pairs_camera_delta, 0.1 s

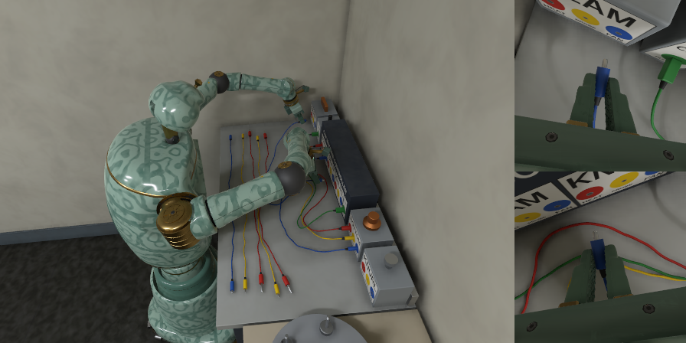R 231 29 1274, 45 67 60, -5 68 -73, 12. L 213 -247 1574, 44 59 68, 25 65 -72, 12. Base. Camera 989, -7 -73 -68

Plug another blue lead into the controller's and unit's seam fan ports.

R: position x=+24 y=-11 z=+34 rotation rx=-0.1 ry=-4.2 rz=-4.3 grip=-12 | L: position x=+18 y=+9 z=+11 rotation rx=+0.6 ry=+6.5 rz=+6.2 grip=-12 | base forward=+0 left=+0 turn_left=+0.0
